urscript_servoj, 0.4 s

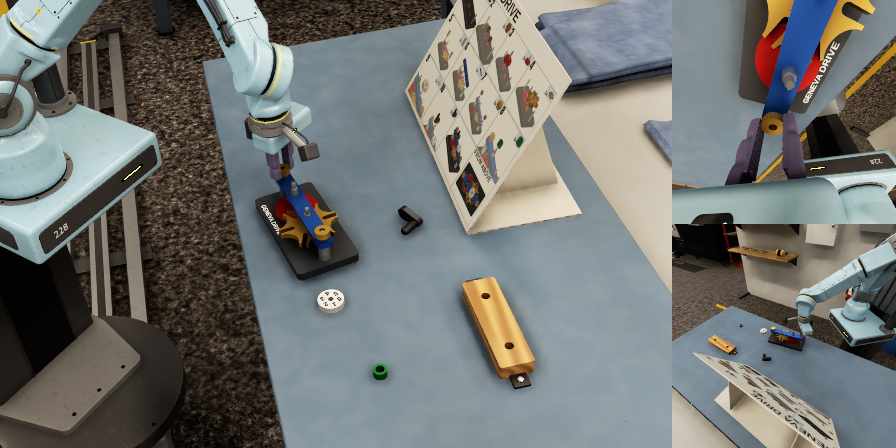R joints -58 45 -54 111 33 59 143, 506 166 81, 0 0 -100, -3 -100 0, 22. Torso joints 537. Camera 1344 -786 1064, -46 60 -66, 83 56 -7
servoj([-1.0068, 0.7902, -0.9512, 1.9294, 0.5706, 1.0350, 2.5035])
rq_move(176)
set_torso([0.537])

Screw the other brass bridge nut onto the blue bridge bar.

servoj([-1.0150, 0.7946, -0.9621, 1.9315, 0.5774, 1.0406, 2.5303])
rq_move(255)
